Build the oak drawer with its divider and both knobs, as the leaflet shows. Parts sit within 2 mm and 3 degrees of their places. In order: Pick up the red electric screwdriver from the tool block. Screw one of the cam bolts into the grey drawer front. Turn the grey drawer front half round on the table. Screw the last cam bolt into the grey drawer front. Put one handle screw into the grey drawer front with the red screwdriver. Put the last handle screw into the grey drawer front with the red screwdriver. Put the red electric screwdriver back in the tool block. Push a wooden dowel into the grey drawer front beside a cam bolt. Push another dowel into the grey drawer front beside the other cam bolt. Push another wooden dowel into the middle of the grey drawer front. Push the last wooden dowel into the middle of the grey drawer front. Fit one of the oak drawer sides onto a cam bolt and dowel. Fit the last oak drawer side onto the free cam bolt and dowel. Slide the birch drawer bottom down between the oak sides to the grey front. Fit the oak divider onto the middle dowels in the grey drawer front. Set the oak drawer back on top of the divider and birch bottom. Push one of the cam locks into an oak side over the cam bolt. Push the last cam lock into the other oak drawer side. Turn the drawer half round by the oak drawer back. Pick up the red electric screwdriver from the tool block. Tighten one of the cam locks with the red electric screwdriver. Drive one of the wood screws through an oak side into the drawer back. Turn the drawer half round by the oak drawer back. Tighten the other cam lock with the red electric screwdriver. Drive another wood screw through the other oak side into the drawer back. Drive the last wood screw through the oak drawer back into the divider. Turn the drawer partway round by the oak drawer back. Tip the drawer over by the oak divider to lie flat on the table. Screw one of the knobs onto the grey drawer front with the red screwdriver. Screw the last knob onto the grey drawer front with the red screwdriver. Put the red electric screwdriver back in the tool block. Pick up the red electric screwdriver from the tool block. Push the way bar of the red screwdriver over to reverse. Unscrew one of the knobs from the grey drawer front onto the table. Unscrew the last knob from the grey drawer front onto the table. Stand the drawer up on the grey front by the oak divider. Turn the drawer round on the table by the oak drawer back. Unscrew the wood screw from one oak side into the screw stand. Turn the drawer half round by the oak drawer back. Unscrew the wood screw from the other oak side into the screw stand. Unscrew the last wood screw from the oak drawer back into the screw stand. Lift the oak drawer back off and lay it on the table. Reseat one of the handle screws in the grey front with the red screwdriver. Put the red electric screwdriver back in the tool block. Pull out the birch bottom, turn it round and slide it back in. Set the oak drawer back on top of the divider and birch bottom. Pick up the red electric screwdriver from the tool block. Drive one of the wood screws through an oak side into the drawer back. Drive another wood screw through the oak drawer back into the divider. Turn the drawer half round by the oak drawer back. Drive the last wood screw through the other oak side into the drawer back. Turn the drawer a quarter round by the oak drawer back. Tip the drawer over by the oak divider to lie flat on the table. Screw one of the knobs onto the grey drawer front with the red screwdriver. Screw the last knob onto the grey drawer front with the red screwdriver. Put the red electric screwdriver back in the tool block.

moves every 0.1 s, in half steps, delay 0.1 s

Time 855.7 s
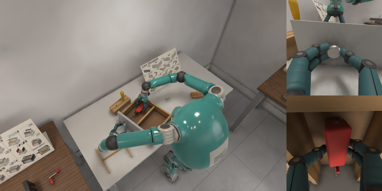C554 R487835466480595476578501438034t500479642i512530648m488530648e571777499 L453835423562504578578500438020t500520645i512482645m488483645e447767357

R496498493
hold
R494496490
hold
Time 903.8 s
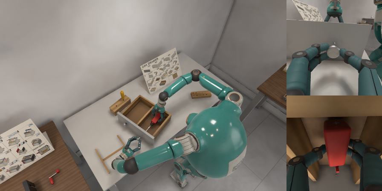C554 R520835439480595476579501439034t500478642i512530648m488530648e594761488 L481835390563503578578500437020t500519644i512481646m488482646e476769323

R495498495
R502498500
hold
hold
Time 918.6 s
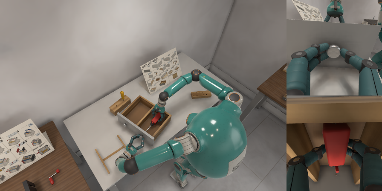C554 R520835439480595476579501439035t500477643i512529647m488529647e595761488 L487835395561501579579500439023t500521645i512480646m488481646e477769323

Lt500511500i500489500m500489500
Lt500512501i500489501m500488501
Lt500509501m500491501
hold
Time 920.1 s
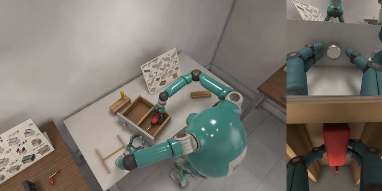C554 R520835439481595476579501439035t500477643i512529647m488529647e595761488 L487835395561501579579500439049t500534646i512468647m488468647e475766328

L492500490e498498508
L483494477e500496500
L474486463e502492490
L473468459500498500500
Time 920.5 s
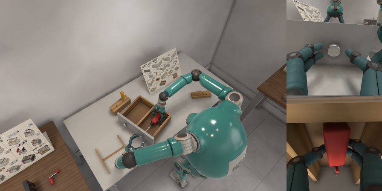C554 R520834440480595476579501439035t500477643i512529647m488529647e595761488 L485835393561501579579500439049t500534646i512468647m488468647e474765330

R500496500 L478436470
L484418490501498502500
L480416514502492509500
L467434535501484515500
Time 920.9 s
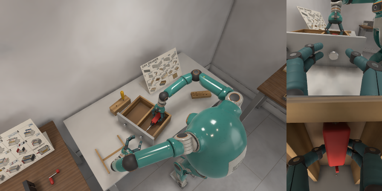C554 R520835439480595476579501439035t500477643i512529647m488529647e595761488 L480823387560502580580501440049t500534646i512468647m488468647e476756324

L449462558503474523500
L434486573503466531500
L424498577500460535500
L417498573496458536500
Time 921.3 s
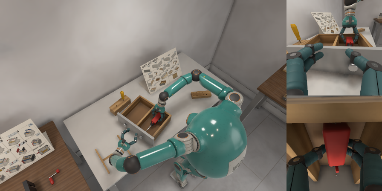C554 R520835439480595476579501439035t500477643i512529647m488529647e595761488 L469814399544509590588516455049t500534646i512468647m488468647e479748319

L414498568492458535500
L412498561486456534500
L411500555480456532500
L415500546472456530500
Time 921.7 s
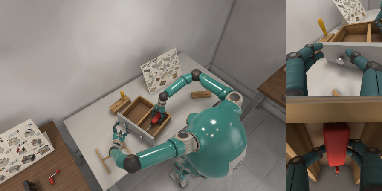C554 R520835439480595476579501439035t500477643i512529647m488529647e595761488 L450814414511521597591537482049t500534646i512468647m488468647e479746319

L425504532465460525500
L442506519463468518500
L470508507469480511500
L488508499472488504500
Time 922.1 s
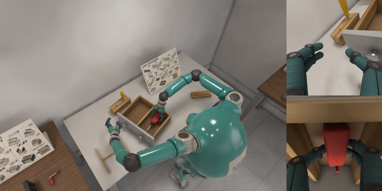C554 R520835440480595476579501439035t500477643i512529647m488529647e595761488 L433814421479542588586551497049t500534646i512468647m488468647e479744320

L491506496475490502500
L492506498477490503500
L500508500482494500500
L506506499486498497500
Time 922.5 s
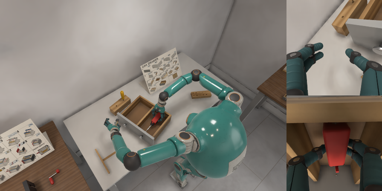C554 R520835439480595476579501439035t500477643i512529647m488529647e595761488 L431816420470557577585553494049t500534646i512468647m488468647e479741322

L505502495488500497500
L503498495488500499500
L504500493488498499500e504474519
Re500498502 L508502494490500500500e501492502
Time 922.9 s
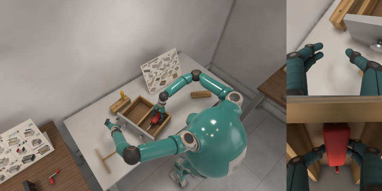C554 R520835440480595476579501439035t500477643i512529647m488529647e595761488 L432817420470564571585551490049t500534646i512468647m488468647e479733327

L510506494490502498500e501502496
L509504496489502495500e503504497
L509500496488502497500
L507502496488500497500
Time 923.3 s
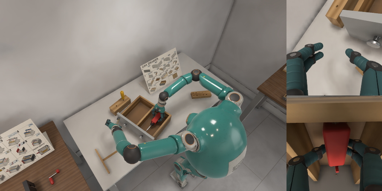C554 R520835440480595476579501439035t500477643i512529647m488529647e595761488 L433818418471569566586550486049t500534646i512468647m488468647e479732327

L507500496490500498500
L527502488477506493500e502502490
L560500473459514484500e504506484
L583492462450524478500e504506484
